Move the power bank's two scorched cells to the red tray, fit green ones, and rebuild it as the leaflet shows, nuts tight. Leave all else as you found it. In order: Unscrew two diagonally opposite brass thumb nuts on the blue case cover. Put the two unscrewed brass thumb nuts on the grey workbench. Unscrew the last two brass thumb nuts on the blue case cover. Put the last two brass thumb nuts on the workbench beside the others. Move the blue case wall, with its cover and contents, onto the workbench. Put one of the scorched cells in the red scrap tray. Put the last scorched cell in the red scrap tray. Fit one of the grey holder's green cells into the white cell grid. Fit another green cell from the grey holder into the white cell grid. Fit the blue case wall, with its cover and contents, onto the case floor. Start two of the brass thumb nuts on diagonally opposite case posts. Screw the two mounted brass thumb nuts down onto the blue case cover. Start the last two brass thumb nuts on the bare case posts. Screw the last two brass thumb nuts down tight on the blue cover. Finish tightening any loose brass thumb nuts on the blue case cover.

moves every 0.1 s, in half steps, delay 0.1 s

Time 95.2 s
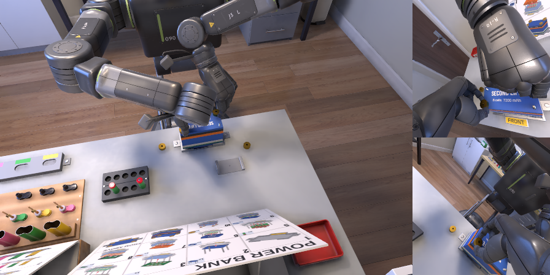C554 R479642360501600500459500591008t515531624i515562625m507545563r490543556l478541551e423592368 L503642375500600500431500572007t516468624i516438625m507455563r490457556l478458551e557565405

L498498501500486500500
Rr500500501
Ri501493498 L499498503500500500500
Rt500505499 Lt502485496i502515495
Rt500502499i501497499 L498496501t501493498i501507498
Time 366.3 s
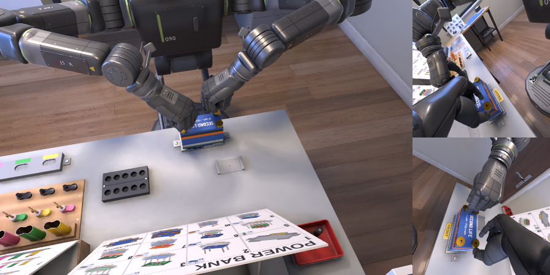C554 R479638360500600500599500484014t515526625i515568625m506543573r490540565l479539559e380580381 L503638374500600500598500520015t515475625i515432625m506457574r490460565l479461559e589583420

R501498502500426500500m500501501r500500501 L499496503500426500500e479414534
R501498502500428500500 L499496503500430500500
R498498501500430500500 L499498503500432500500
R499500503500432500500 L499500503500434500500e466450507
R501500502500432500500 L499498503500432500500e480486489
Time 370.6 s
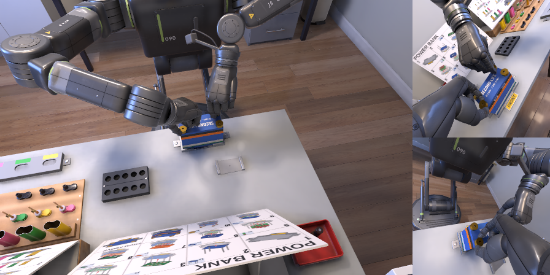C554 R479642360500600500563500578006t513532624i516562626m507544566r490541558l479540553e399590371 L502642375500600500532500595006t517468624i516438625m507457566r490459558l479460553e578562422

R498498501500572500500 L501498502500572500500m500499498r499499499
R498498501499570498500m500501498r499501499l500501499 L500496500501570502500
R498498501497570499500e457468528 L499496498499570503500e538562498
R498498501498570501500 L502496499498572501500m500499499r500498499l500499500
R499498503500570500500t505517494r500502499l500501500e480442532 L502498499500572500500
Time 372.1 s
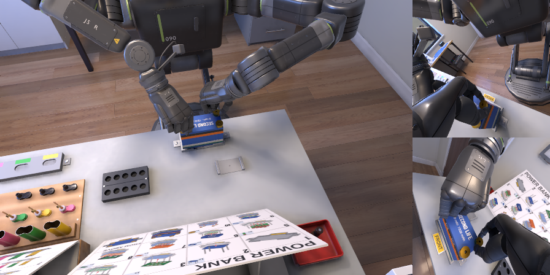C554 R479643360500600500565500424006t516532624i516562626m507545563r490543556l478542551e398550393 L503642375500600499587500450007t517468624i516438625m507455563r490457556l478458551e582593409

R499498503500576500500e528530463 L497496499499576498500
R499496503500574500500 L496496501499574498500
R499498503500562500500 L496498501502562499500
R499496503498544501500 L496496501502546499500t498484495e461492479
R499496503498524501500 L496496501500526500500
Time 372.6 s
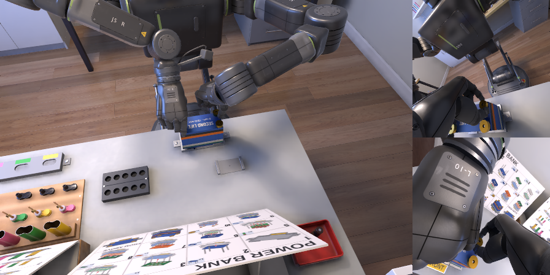C554 R479643360500600500509500400006t517532624i516562626m507545563r490543556l478542551e406554387 L503642375500600500543500410007t517468624i516438625m507455563r490457556l478458551e570595400

R498496501500508500500
hold
hold
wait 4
R498494501t501509498i501491498 Lt500492498i501508498
R498492501t499500500i500499500 L496494501t501500500i500501500
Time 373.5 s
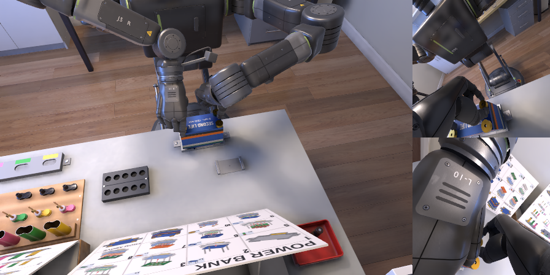C554 R479642360500600500503500400006t517532624i516562626m507545563r490543556l478542551e410553387 L503642375500600500537500407007t516468624i516438625m507455563r490457556l478458551e567594398

R498486501500496500500t500499500i500501500 L496486501499494498500t500501500i500499500
R499482503500486500500t500499500i500502500 L496480501499484498500t500501500i500499500
R499480503500460500500t500499499i500502499 L498480501500460500500t499502500i500499500e524486516
R499484503500436500500t500497500i500504500m500500501r500499501l500500501 L501484502500436500500t499503500i500497500m500500501e548486533
R498488501500418500500t499496500i499504500m500499505r500498503l501498503 L501488502500420500500t499504500i499497500m500501505r500501502l500500503e561486544
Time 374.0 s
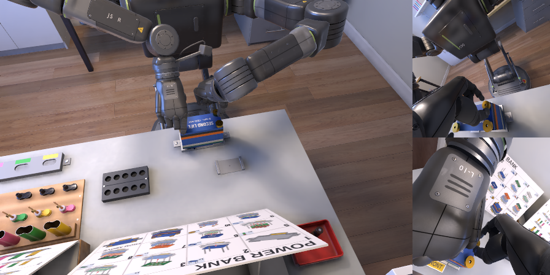C554 R478639360500600500522500402010t516529624i516564625m507545563r490543556l478542551e405553388 L503639374501600500554499416011t516471625i516436626m507455563r490457556l478458551e569592400

R499494503500410500500m500500506r500497504l501497504 L501492502498412501500m500501506r500502506l501502505e563488550
R499496503499412498500m500500506r500499506l500499504 L499494503499412503500i499499500m500500506r500501504l501502506e560486553
R499496503499422498500m500501504r500499504l500500503 L499496503499420503500m500499504r500502506l500501503
R500498500500428500500m500500502l500500503e451568479 L501498502501426502500t499500500m500500502r500501505l500500502
R501498502500426500500m500500502r500500502e457602463 L501498502500428500500m499500502r500502503l500500502
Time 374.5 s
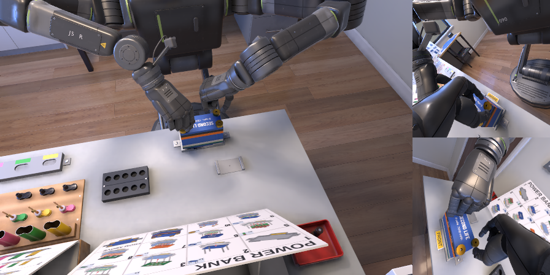C554 R478638360500600500582500443016t516526624i515568626m507545571r490540563l478540556e386563388 L502638374500600500597499476015t516474625i515433626m507455570r490459563l478460557e584588412

R498500501502422499500r500500502e465616460 L501498502500426500500r500500502
R498500501500422500500m500500502r500500502l501500501e484618461 L499498503498424501500m500500502
R499498503499426498500r500500502l501500501e507604463 L499496503498426501500l501501501e503438540
R499498503500428500500 L499496503499430503500m500500502e486422536
R499498503500430500500m500499501l500500501 L499496503501430502500
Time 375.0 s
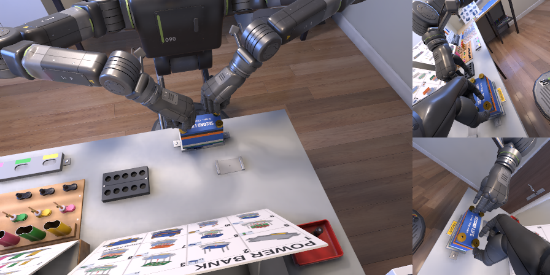C554 R478638360500600500600500507015t516526624i515568626m507544573r490540565l479539559e380590378 L503638374501600499591500541015t515474625i515432626m506456573r490460566l479461559e589577424

R501500502500432500500 L500498504500432500500m500501501e454408525
R500500500500434500500 L499498503500434500500e455428516
R500498500500434500500 L499498503500436500500e471468499
R501498502498430501500 L501500502500430500500e487508477
R501498502498418501500 L500498500500416500500e479514459
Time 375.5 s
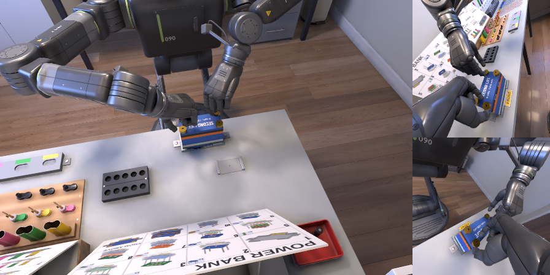C554 R478638360500600501577500563015t516526624i515568626m507544574r490540566l478539559e390598372 L503638375500600500552500585014t515474625i515432626m506457574r490460566l479461559e581559429

R501500502500406500500 L500498500500404500500
R501498502500398500500e597496483 L498496501498396501500
R499500503498398501500 L497498503498396501500
R499500503498410501500e580476496 L497500503499408498500e403468463
R501506502498426501500e561464501 L499504503501426497500
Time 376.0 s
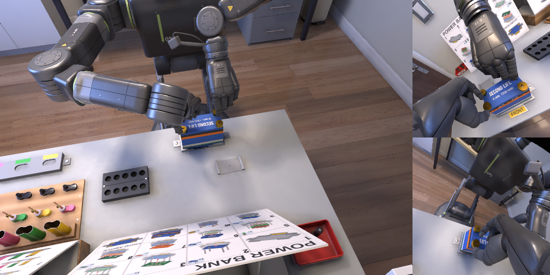C554 R478638360501600500503499600015t516526624i515568626m507544574r490540566l478539559e411599367 L503638375499600499469501595014t515474625i515432626m506457574r490460566l479461559e566555418

R500510500498450501500e540468503 L500510500502448499500
R499514503499470503500e525486503 L499514503500470500500
R499514503499484503500 L499516503500484500500e485514480
R501510502500492500500 L499512503500492500500e497518482
R501506502
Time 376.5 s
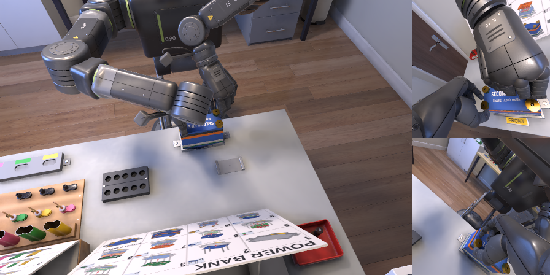C554 R478642360500600500469500595015t516526624i515568626m507544574r490540566l478539559e421593368 L503642375500600499438500579014t515474625i515432626m506457574r490460566l479461559e553553412

L501500502
R499498503
hold
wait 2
R501500502
hold
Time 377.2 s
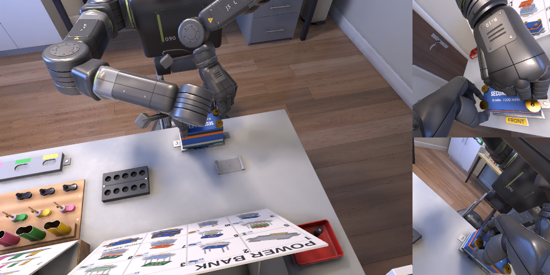C554 R478642360500600500468500595015t516526624i515568626m507544574r490540566l478539559e421594368 L503642375500600500438500578014t515474625i515432626m506457574r490460566l479461559e553555411

hold
R501498502498504501500t500501500i500498500 L498498501500504500500t500498500i500502500
R500498500498506501500t500505500i500494500 L498498501500506500500t500494500i500505500
R500498500500508500500 L499498503500506500500i500506500
R499498503500508500500t499504500i500494500 L501498502500508500500t500495500i500506500
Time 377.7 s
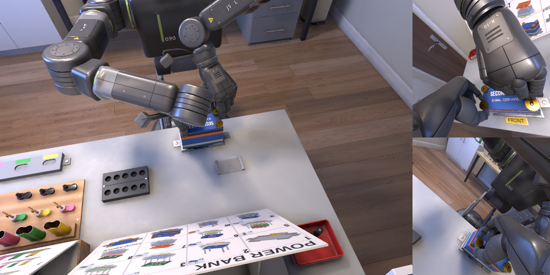C554 R479642360500600500471500596011t516529624i515565626m507543574r490540566l478539559e421594368 L502642374500600500440500580009t515471625i515435626m506457574r490460566l479461559e554555411

R499498503499510498500t499504500i500498499 L501498502500510500500t500499499i500502499
R501498502499514498500t500505499i501493498 L501500502500514500500t500493498i501508498m500500499r500500499l500500499
R501498502500528500500t501512496i502487495m500500497r500500497l501500498 L499500503500528500500t501486495i502514495m500500497r500500497l500500497
R501498502500542500500t502516494i503481493 L499498503500542500500t501482494i503517494
R501498502500558500500i503482494m500500497r500500497l501500497e456496503 L501498502500558500500m500500497r500500497l501499497
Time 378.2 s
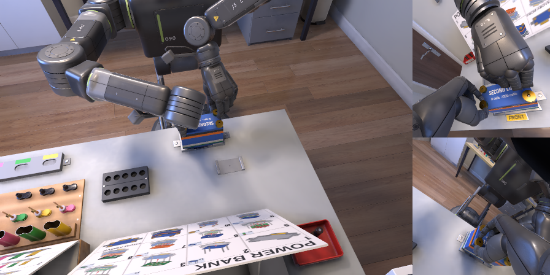C554 R479642360500600500488500599007t515531624i515562625m507544572r490540564l479539558e418595367 L502642374500600500454500589006t515468624i515438625m506457572r490460564l479461557e557556412

R498498501500570500500m500500497r500500497 L501498502500570500500i503517494m500500497r500500497
R498496501499574498500t503516495m500500497r500500497l500500498 L501498502500574500500m500500497l501499498e574524533
R498496501499574498500m500500497r500500497l500500498 L499498503500574500500m500500497r500500497l500500498
R498498501500576500500e431494515 L499496503500576500500
R498498501500576500500t505516495m500500497r500501497l500501498 L501498502500576500500m500500497r500499497l500500498
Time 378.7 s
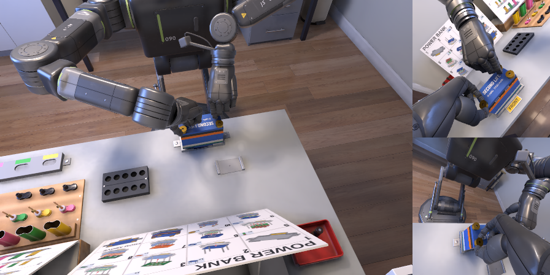C554 R479643360500600500549500587006t514531624i516562625m507544568r490540560l479540555e403594369 L502642375501600500516500599006t515468624i516438625m507456568r490460560l479460554e574561419

R498496501499576498500e434482522 L501498502501576502500e548528528
R498498501499574498500m500500497r500501498l500501498 L501498502501574502500m500500497l500499498
R498498501499572498500 L501498502501572502500m500499498r500499498
R498498501500572500500m500501498r500501498l500501498e455468527 L500498500500570500500e535562495
R498498501500570500500 L500498500500570500500
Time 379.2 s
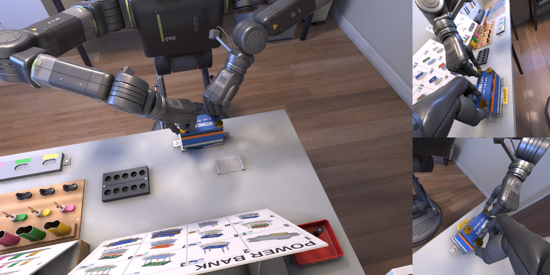C554 R479643360500600500593500538006t515531624i516562625m507544564r490541557l478541552e387590375 L503642375501600500574500567006t516468624i516438625m507456564r490459557l478459551e586569425

R499498503498570501500 L501498502501570502500m500499499r499498499l500499500
R497498503498572501500r499501499e487434531 L501498502501572502500
R496498501500572500500 L501496502500572500500
R496498501500570500500 L499496503502572499500
R499498503498566501500 L498498501502568499500
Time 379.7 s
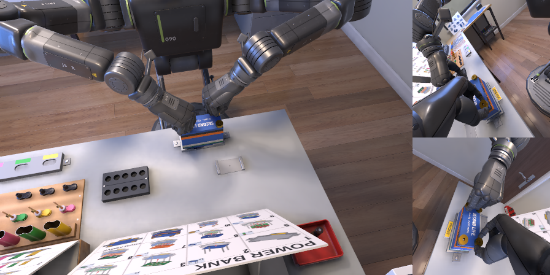C554 R479643360500600501597500474007t515532624i516562625m507545563r490542555l478542551e382576382 L503642375500600499600500510007t516468624i516438625m507455563r490457556l478458551e590586420

R497498503498566501500e533440519 L498498501502566499500e469524456
R497498503499570503500e535462507 L499496503500568500500
R498498501500574500500 L498496501500574500500
R498498501498576501500 L498498501502576499500
R498496501498578501500t505514496i502484495r500501500 L498496501501576497500e442508452
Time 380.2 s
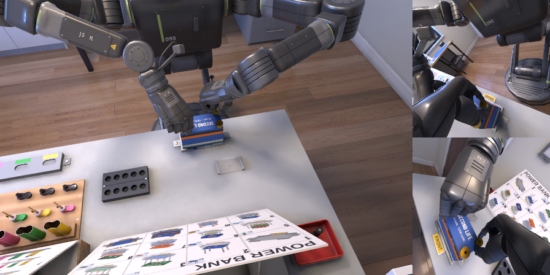C554 R479643360501600501563500422006t515532624i516562625m507545563r490542555l478542551e390562386 L503642374499600499586500449007t516468624i516438625m507455563r490457556l478458551e582593409

R499496503498576501500t504509498i501489497 L498496501501576497500
R499498503500570500500t503509497i501490497e575474500 L498496501501572497500
R501498502500558500500t501511497i501488496 L499498503500558500500e451494470
R501498502501542502500 L499496503500542500500
R501496502501520502500t501510497i501490497 L498496501499520498500
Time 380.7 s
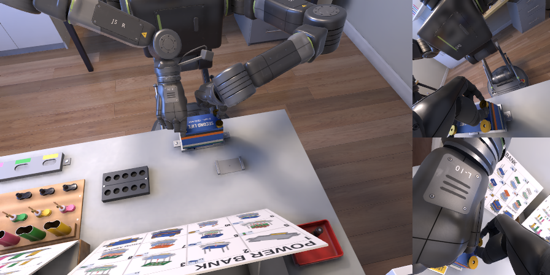C554 R479643360500600500508500400007t517531624i515562625m507545563r490543556l478542551e406556386 L503643375499600500542500409007t516468624i516438625m507455563r490457556l478458551e569595399

R499498503500506500500t502507498i501493498
hold
R499498503t502507498r500500501
Ri501493498 Lt500485495
Rt500503499i500497499 Lt500493498i501508498
R499496503t499500500i500501500r500500499 L498494501t500501500i500499500
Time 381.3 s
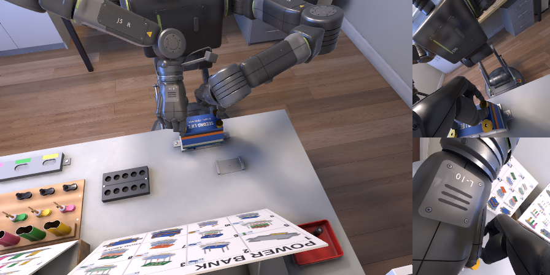C554 R479643360500600500502500400008t517531624i515562625m507545563r490543556l478542551e409555386 L503642374500600500537500407007t516468624i516438625m507455563r490457556l478458551e567594398

R499490503500496500500t500499500 L498490501500498500500e498490501
R498484501500490500500t500498500i500501500 L499484503500492500500t500502500i500499500
R498480501500472500500t501498500i500502500 L499482503500470500500t500502500i500499500
R499482503500446500500t501497500i500503500 L501482502500444500500t500503500i500497500
R501486502500424500500t500498500i500503500m500499505r500500503l500499504e422524503 L501486502500424500500t500503500m500500503r500501502l500500502e554486539
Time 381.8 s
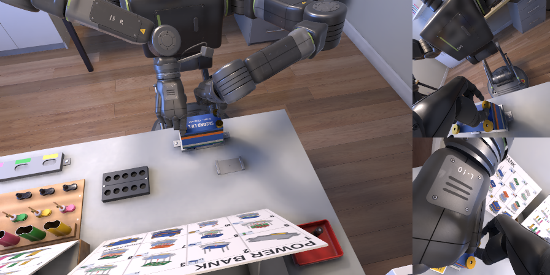C554 R479640360500600500517500401012t517528624i515565626m507545563r490543556l478542551e405555387 L502640374500600500550500413011t516471624i516435626m507455563r490457556l478458551e568592399

R501492502500412500500t499498500i500502500m500499506r500499504l500499503e417532503 L499490503500414500500m500502507r500502506l501502505e561480549
R499494503500412500500t498499500m499500506r500498507l501498505e427538501 L499494503500412500500m500502507r500501504l501504504e560482552
R498496501499416498500m499498504r500499504l500500503 L501496502500416500500t499501500m500501504r501503504l501502504
R500498500499424498500m500499504r500501503l500501503e448564484 L501498502498424501500m500500502r500502504l500500503
R500498500500424500500r500500502l500500502e454590471 L501498502498426501500m499500502l500499503
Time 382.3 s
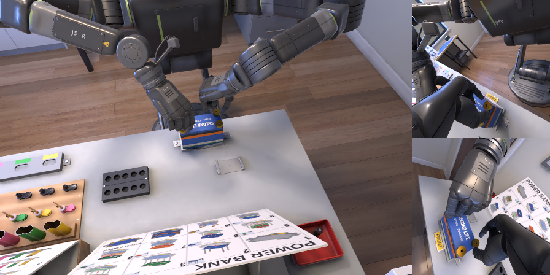C554 R479638360500600500580500440014t515526624i515568626m506543570r490541562l478540556e386563387 L503638374501600500596499471014t515473624i516433626m507457570r490460562l479461557e583588411

R498498501500424500500m500500502r500500502e464614463 L499498503499424503500r500500502l500500502
R498498501500424500500m500501502e481618463 L499498503501424502500m500500502r500500502e521452547
R498498501500422500500r500499501l501500501e505606464 L500496504500424500500m500500502r500499502
R499498503500422500500r500499501 L499496503500424500500m500500502
R499500503499426498500 L499498503498426501500e474416532
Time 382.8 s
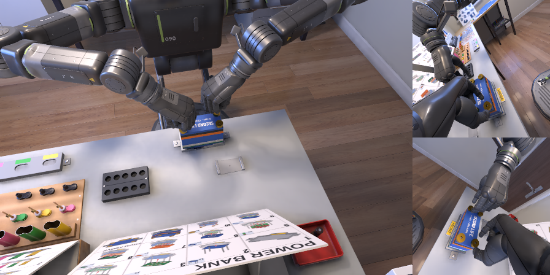C554 R479638360500600500600500504015t515526624i515568626m507543574r490541565l479540558e380590378 L503638374501600500592499538014t515474624i516433626m506457573r490460566l478461559e589577423

R501500502499430498500r500499501l500499501 L499498503498430501500e457408528
R501498502500432500500 L500496504500434500500e455426518
R501498502500432500500 L499498503500434500500e471466499
R501498502498428501500 L501498502500426500500e487504477
R500500500498420501500 L500498500500418500500e482516460
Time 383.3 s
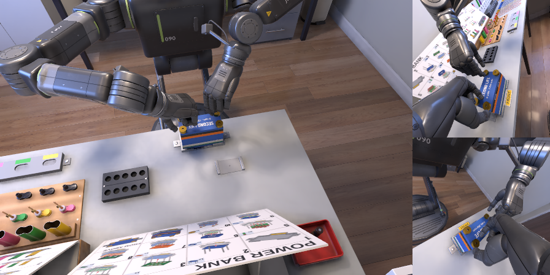C554 R479638360501600500578499562015t515526624i515568626m507543574r490540566l478539560e390598372 L502638375501600500553500585014t515474624i516433626m506457574r490460566l478461559e581559429

R501500502499418503500 L500498500498416501500
R501502502501422502500e574496485 L498502501498422501500
R499506503500436500500 L496506501498436501500
R498512501498458501500 L499512503500456500500
R498516501498476501500 L499514503502474499500
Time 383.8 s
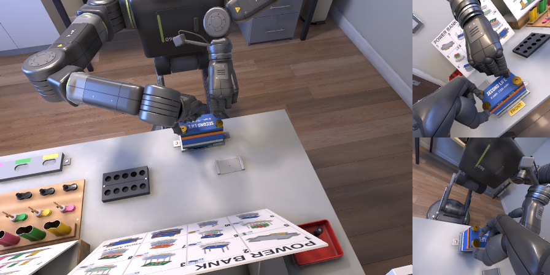C554 R479639360501600500524499597015t515526624i515568626m507543574r490540566l478539560e407599368 L503639374500600499490501599014t515474624i516433626m506457574r490460566l478461559e571558419

R501514502498488501500 L501514502502486499500
R501510502 L501510502
R499504503500498500500
R499500503
L498498501
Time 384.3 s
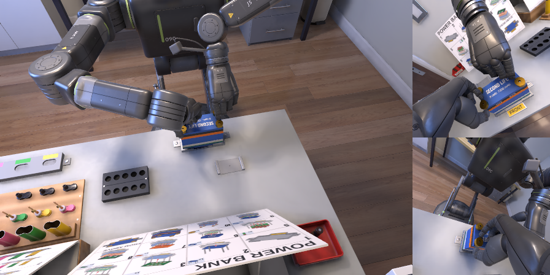C554 R479642360500600500515500599015t515526624i515568626m507543574r490540566l478539560e410601367 L503642375500600500481500598014t515474624i516433626m506457574r490460566l478461559e567558416

hold
R501498502500502500500t500504500i500495500 Lt500496501i500506500
R501498502501504502500 L499498503498504501500
R501498502499506503500t500504500i500494500 L499498503498506501500t500495500i500506500
R499498503498508501500t500504500i501494500 L499498503500508500500t500494499i500502499
R498498501499510498500i500499499 L499500503500510500500t501494498i501507498r500500499
